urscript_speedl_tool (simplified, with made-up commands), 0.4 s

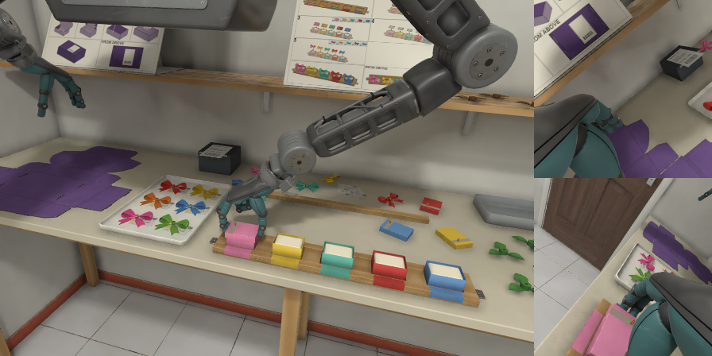R -35 424 646, 0 100 0, -97 0 23, 65, tips 14 7 124, 24 87 125, 6 87 126, -11 43 55. L -545 227 900, 1 100 1, -39 1 -92, 96, tips 15 12 123, 21 -106 124, 4 -106 125, -13 -107 122. Base. Camera 476, 2 41 91, 100 -5 0

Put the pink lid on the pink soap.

right: speedl(in_tool([0.002, 0.001, 0.010, 0.00, 0.00, 0.00]), a=5)
right: rq_move(121)
right: set_thumb([0.000, 0.000, 0.000])
right: set_index([0.000, 0.000, 0.000])
right: set_middle([0.000, 0.000, 0.000])
right: set_ring([0.000, 0.000, 0.000])
left: speedl(in_tool([0.000, 0.000, 0.000, 0.00, 0.00, 0.00]), a=5)
left: rq_move(0)
left: set_thumb([0.000, 0.000, 0.000])
left: set_index([0.000, 0.000, 0.000])
left: set_middle([0.000, 0.000, 0.000])
left: set_ring([0.000, 0.000, 0.000])
set_base([0.000, 0.000, 0.000])
